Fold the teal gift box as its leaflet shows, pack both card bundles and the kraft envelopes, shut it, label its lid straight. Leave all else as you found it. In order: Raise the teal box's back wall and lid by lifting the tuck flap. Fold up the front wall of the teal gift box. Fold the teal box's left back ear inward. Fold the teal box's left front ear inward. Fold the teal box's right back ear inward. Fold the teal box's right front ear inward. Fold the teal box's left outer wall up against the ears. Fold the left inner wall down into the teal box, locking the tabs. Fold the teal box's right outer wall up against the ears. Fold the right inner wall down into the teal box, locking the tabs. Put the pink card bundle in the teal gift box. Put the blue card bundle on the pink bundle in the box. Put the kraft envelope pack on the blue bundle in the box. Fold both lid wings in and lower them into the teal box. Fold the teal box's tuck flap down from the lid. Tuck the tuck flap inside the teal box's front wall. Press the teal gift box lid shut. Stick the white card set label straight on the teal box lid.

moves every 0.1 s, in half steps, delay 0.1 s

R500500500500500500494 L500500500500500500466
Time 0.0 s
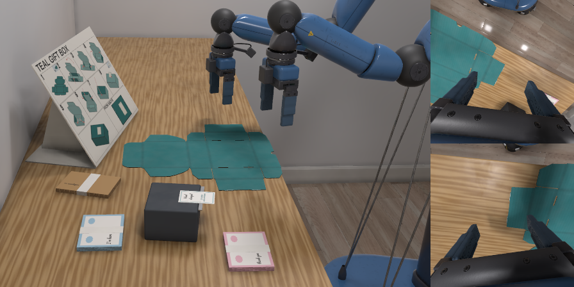C525 R507655672500600500537500407094e586603675 L537629571500600500537500407094e613595574

R499492469498486499500 L507502508502516507500
R497480421498462496500 L519508518507540516500
R495472391498446496500 L527512524511554524500
R495468385498440496500 L530512527513556526500
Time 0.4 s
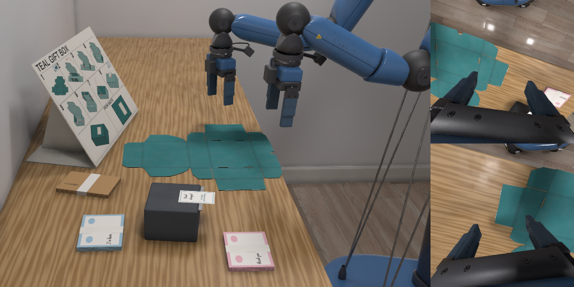C525 R506651657502600499558498419088e583601670 L541630574490599506512507401079e621601574

R495468385500438497500 L532510528511558524500
R491468390498438499500 L530508529511558524500
R490470392500436500500 L531508532511556524500
R488470393499436502500 L532508533513556526500
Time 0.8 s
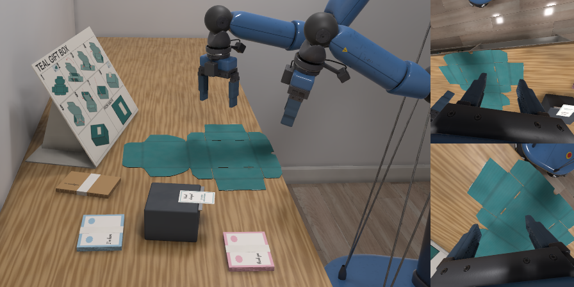C525 R504645633504600501589497455088e577595659 L547632581477595522467514407060e635607574

R490470394499436502500 L532510531513558526500
R490470394499438502500 L532510531513558526500
R491472390499438502500 L533508532514556527500
R492474388499436502500 L533508529514556527500
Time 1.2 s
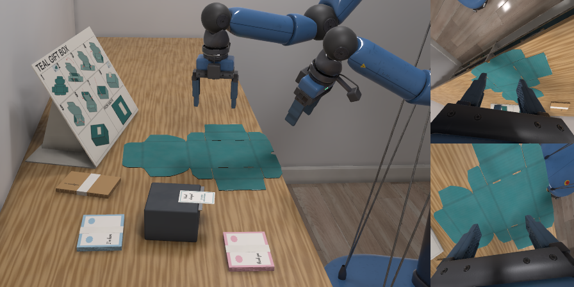C525 R502639609502600502600498502088e570586646 L555634588473586542428511431060e645610573

R494478403496444502500 L533510526514554527500
R497482421497456500500 L532510523514552527500
R499490450497472500500 L525508517509538520500
R501494480 L511504509504518508500
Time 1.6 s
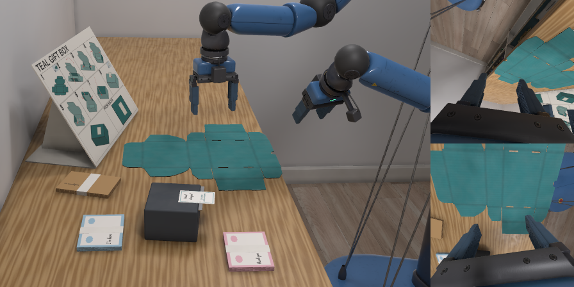C525 R501635591502600501593498536088e566575635 L561636592476577559408501462060e651612573

hold
R500500503500500500500
hold
R500500500
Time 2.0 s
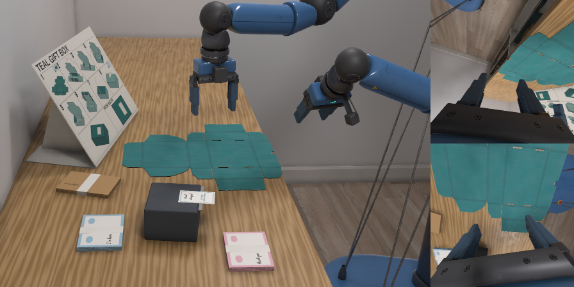C525 R501635591501600501593498537088e566575635 L561636593477577560407500464060e651612573

B501500499
B505500495
B511500490
B517501485
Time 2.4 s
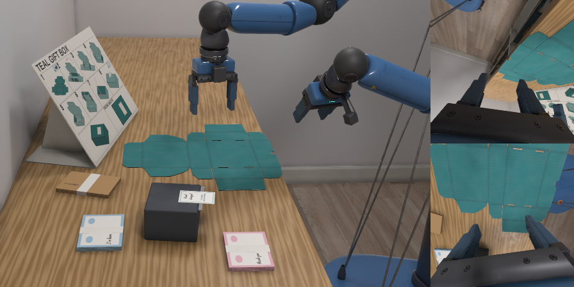C525 R499634593501600501594499535088e564575636 L559636594478576560406500465060e648612572

L496502499500500500500 B521501481
B524501478
B528500475
B530500472
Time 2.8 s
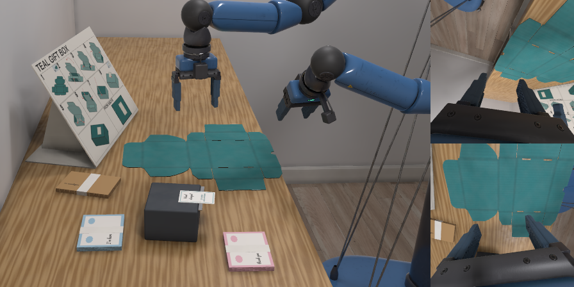C525 R486635600501600501596498529088e555576639 L547636597482576562404500472060e634612569

B531500471
B532501470
B532501470
B531500471
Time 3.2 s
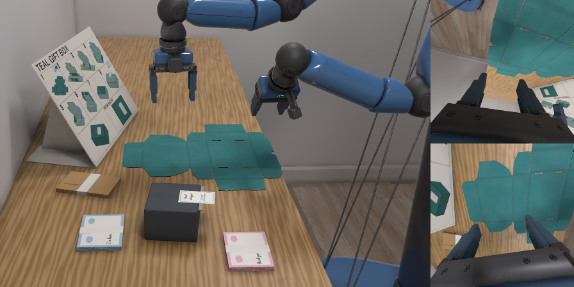C525 R471635612502600500598498520088e543575644 L531636603487577563402500480060e615612567

B529500474
B526500476
L502498501 B522501479
B518501483
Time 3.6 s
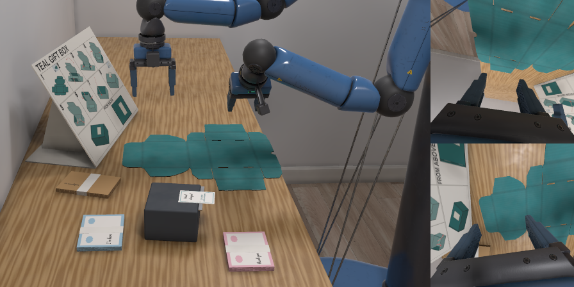C525 R458635622502600500599498512088e533575649 L517637609492577564401500488060e600612567

B513500487
B508500492
hold
hold
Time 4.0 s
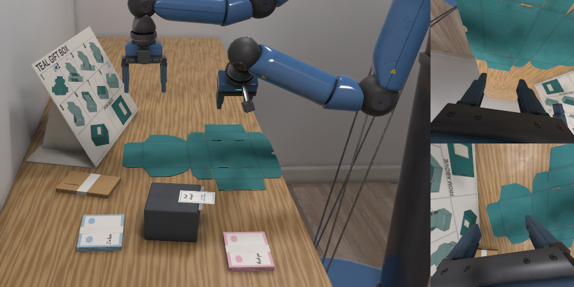C525 R455635626502600500600498510088e530575651 L513637611494577564400500491060e594612567

hold
R503502500 L503502500
R500514500e500514500 L500514500e500514500
R497530500e500530500 L497528500e500530500
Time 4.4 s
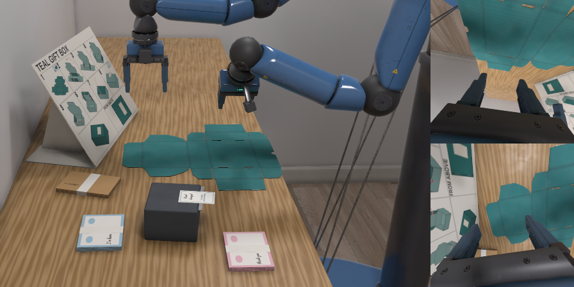C525 R455636626501600500600499510088e530576650 L514638611494576564400500490060e595613567

R497542500e500540500 L497542500e500540500
R500548500e500540500 L500550500e500542500
R503548500e500540500 L503548500e503542500
R503542500e500540500 L502540501e500540500
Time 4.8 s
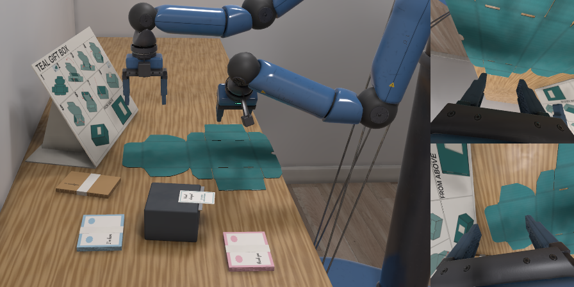C525 R455647626502600500599498510088e530585650 L514648611494576564400500490060e595622567

R500536500e500540500 L500536500e500540500
R500540500e500540500 L500540500e500540500
R500540500e500540500 L500540500e500540500
R500538500e500540500 L500540500e500540500
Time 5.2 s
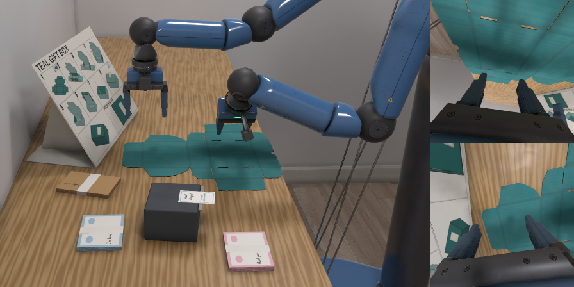C525 R455656626502600500599498510088e530594650 L514657611494576564400500490060e595630567

R500536500e500540500 L500536500e498540499
R500538500e500540500 L500538500e500540500
R500534500e500540500 L500534500e497540500
R500522500e500538500 L500522500e497536500
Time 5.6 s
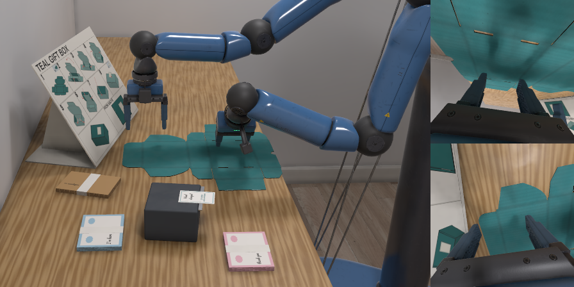C525 R455664626502600500600498510088e530603650 L514665611494576564400500490060e595639567

R500508500 L500508500
hold
hold
hold
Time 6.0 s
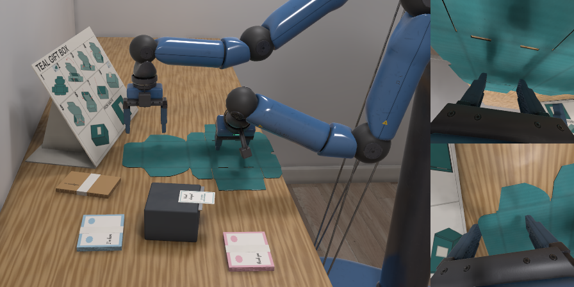C525 R455665626502600500600498510088e530605650 L513666611494576564400500490060e594642567

hold
L500518503
L500534503
L500532503
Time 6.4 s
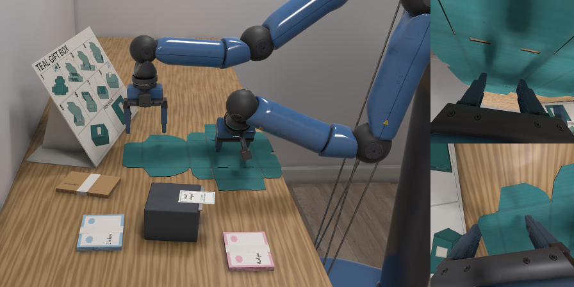C525 R455665626502600500600498510088e530605650 L514670611494576564400500490060e595642567

L500520500
L500510500
hold
hold
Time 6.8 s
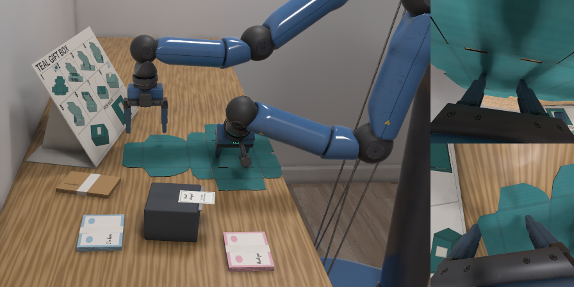C525 R455665626501600500600499510088e530605650 L513672611494576564400500490060e595642567

R497508500 L512506527
R499512502 L523506552
R499512502 L525506556
R499512502 L519506546498502499500
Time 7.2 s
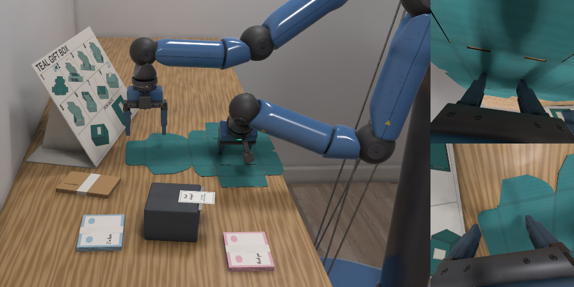C525 R455667626502600500599498510088e530605650 L517672619494576564400500490060e598642568

R499514502 L513506531
R499514502 L508506519
L504506511
R497502500
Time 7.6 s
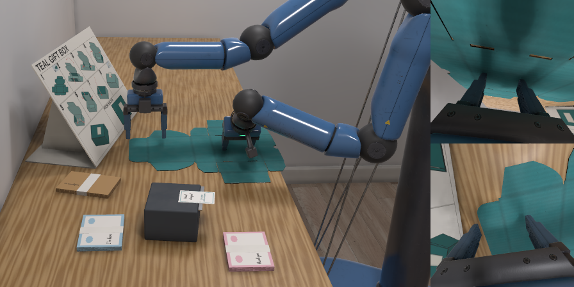C525 R455669626502600500599498510088e530605650 L518672623494577564400500491060e598642569

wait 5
R499500502
hold
hold
hold
R494516495500496500500 L502510501500496500500
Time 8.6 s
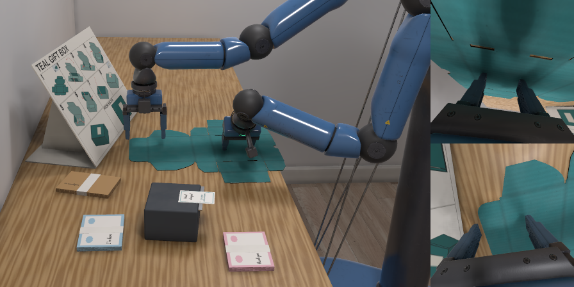C525 R455669626502600500600498510088e529604651 L518672623494577564400500491060e598642569

R489532488 L500514500500492500500
R492538491500496500500 L500516500
R495534496
R497520500
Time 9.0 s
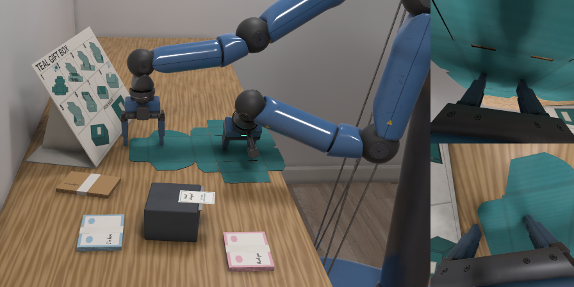C525 R453675625502600501599498513088e525597649 L518672623492576564401499488060e599642569

R499520502500500500481
hold
hold
hold
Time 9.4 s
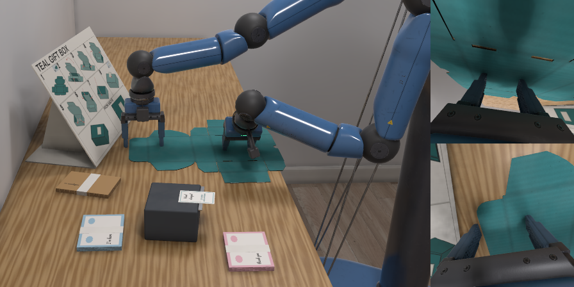C525 R453675625502600500599498513088e525597649 L518672623492576564401499488060e599642569

hold
hold
R502520501492500501500
R502518501477500500500
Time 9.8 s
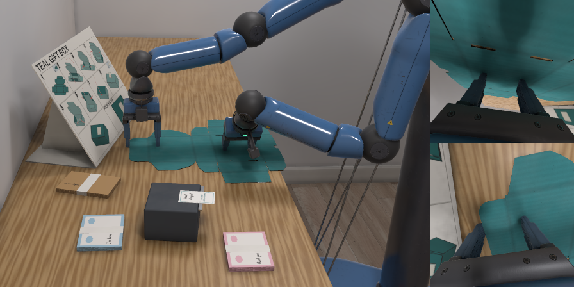C525 R453675625502600500599498513072e525597649 L519672623492576564401500488060e599642569

R502514501468500502500
R502512501464500507507
R502512501470500515504
R502510501484500523500
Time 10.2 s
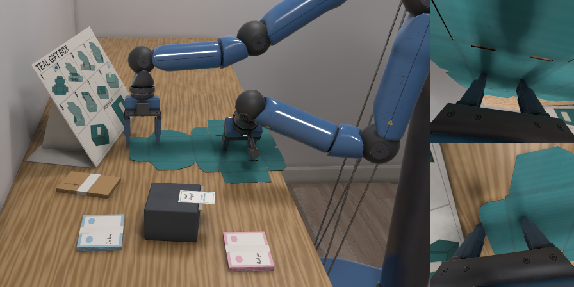C525 R453673625500597477599503513072e531608657 L519672623492576564401500488060e599642569

R504508501493500528500
R504508501496500530500
R509506502497500523500
R516502503497500513500
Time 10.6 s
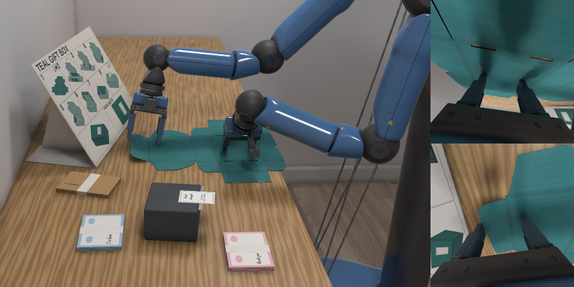C525 R453671625481594472597523512070e542621660 L519672623492576564401500488060e599642569

R522498502500500500500
R524498502502500488500
R526496503502500478500
R526498503503500471500
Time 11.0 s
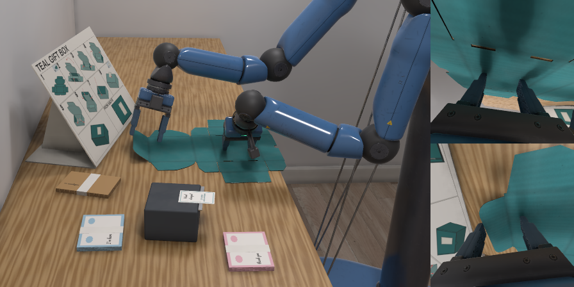C525 R455668625479594472596525512068e544622660 L519672623492576564401500488060e600642569

R527500504504500470500
R530504504507500469500
R527504504511500473500
R520500503517500483500
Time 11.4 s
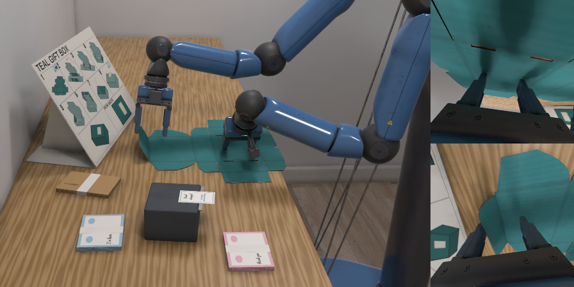C525 R459667625494596474599509512066e539618659 L519672623492576564401500488060e600642569

R516500503519500492500
R514504501521500499510
R507506501519500502460
R494506501512500504460
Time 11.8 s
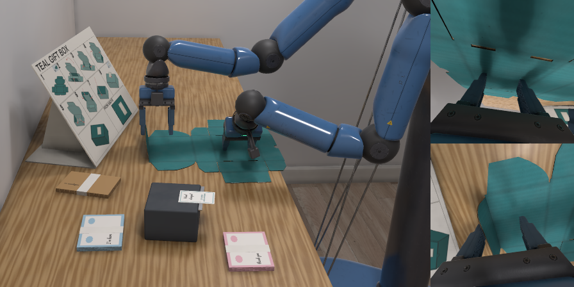C525 R463667626501599489599500512067e539616654 L519672623492576564401500488060e600642569

R486504499506500505460
R483504499505500507460
R483504499505500507460
R481504498505500507471
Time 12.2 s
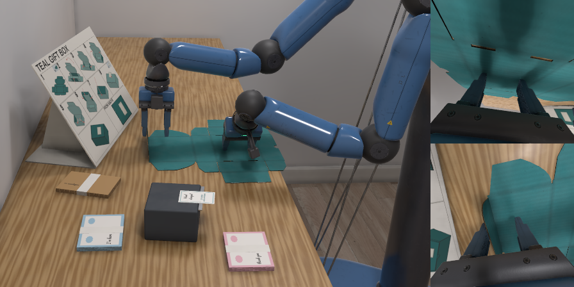C525 R461667626496600495599504512036e538615653 L519672623492576564401500488060e600642569

R481504498503500505500
R481504498503500505500
R486502499505500504500
hold
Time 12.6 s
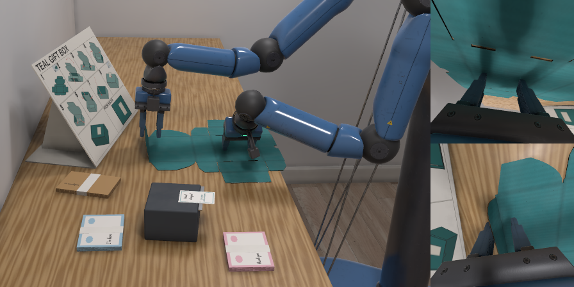C525 R457668625492600498599508512034e537614652 L519672623492576564401500488060e600642569

hold
R499504502500500500485
hold
hold
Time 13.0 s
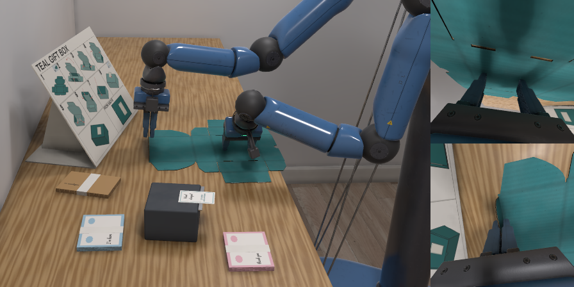C525 R457668625492600499599508512001e537614652 L519672623492576564401500488060e599642569

hold
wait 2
L500498500
L499482494498498499476
L506474464
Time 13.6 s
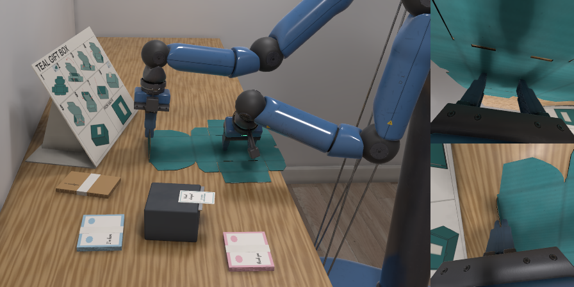C525 R457668625492600499599508512001e537614652 L519671623492577564401500488060e599642569

L515476430
L522486415
L523496414
L520510414
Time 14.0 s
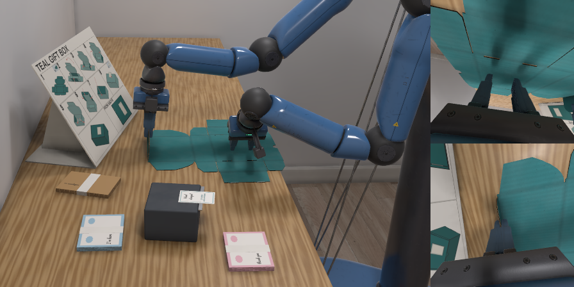C525 R456668625492600499599508512001e537614652 L522667608492576564401500487036e605643566

L518520420
L512528450
R501498498500500503500 L505532484
R507468501498500512500 L501522498
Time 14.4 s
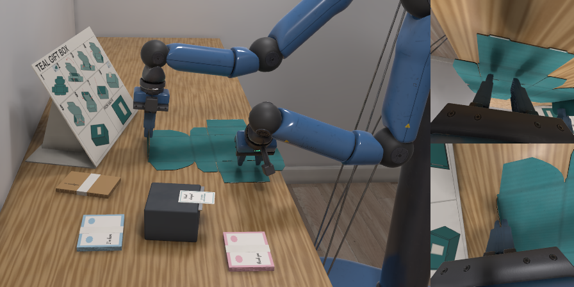C525 R456668625492600499599508512001e537614652 L525671595492576564401500487036e607643566

R514434501497500523500
R524422502496500527500
R534422502495500529500
R539432503496500525500
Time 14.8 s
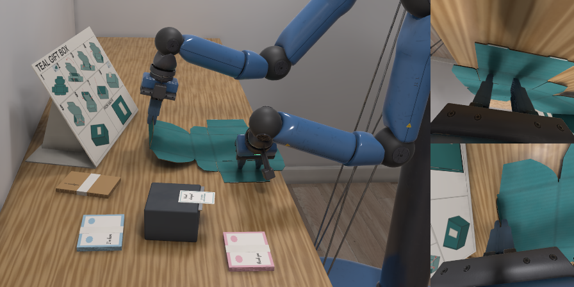C525 R460654626474597497596526512001e548624654 L525672595492576564401500487036e608643566

R542442503497500520500
R543446504497500516500
R540450504499498514500
R524470502498498509500
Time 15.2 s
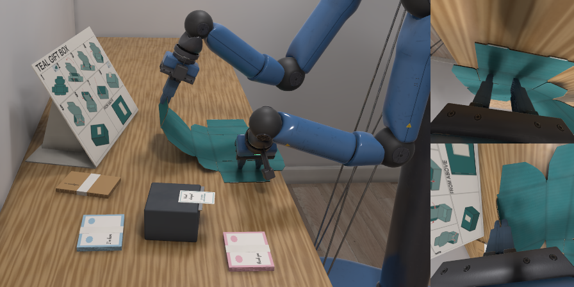C525 R469640627459591495590541511001e557630655 L525672595492576564401500487036e608643566

hold
hold
R498500499500500500500
R498500499
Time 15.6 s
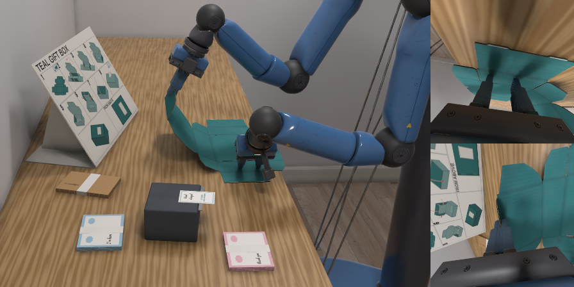C525 R472638627457590495589544511001e557630655 L525672595492576564401500487036e608643566

hold
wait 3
R497500497
hold
hold
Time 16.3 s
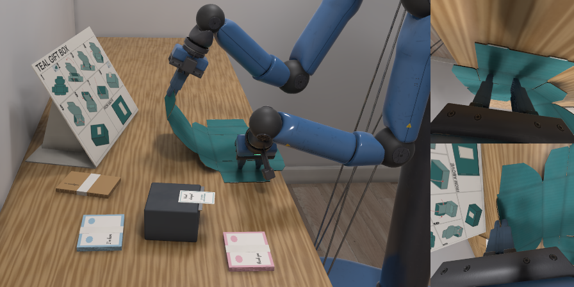C525 R471638627457590495589544511001e557630655 L525672595492576564401500487036e608643566

hold
L500512500
R498502499
Re507492503 Le503488500
Re511486506 L500514500e504480501
Re512482507 Le504474501
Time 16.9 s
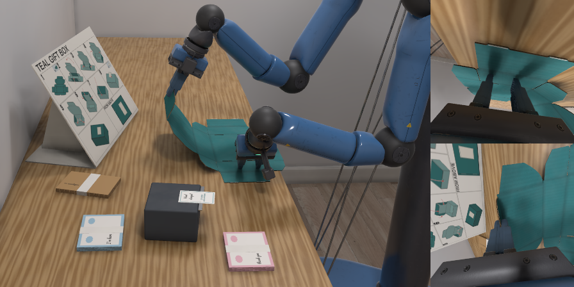C525 R471638627456590495589544511001e558629656 L525672595492576564401500487036e608641566

Re512480507 Le504472501
Re515476507 Le504468501
Re515474507 Le504464501
Re515470507 Le504462501
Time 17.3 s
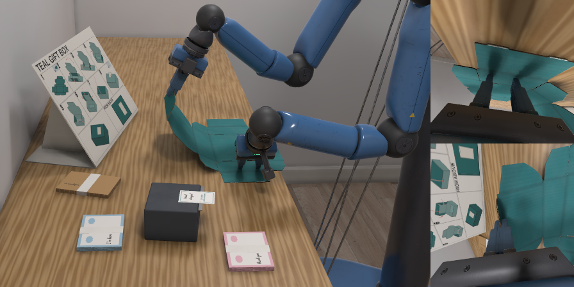C525 R471638627456590495589544511001e561623657 L525672595492576564401500487036e609634566

Re515468507 Le503460500
Re515468507 Le502460501
Re515468507 Le500460500
Re513466506 Le500460500
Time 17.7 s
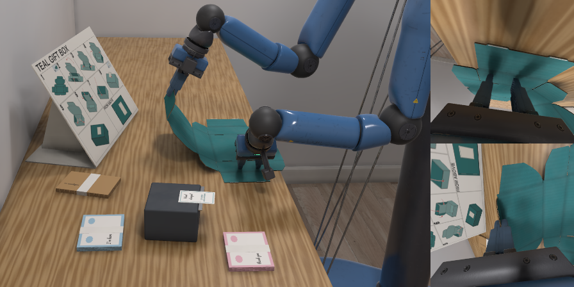C525 R471638627456590495589544511001e564618658 L525672595492576565401500488036e609627566

Re512466507 Le497460500
Re511466506 Le497460500
Re509466505 L500512500e496462499
Re509470505 Le496466499
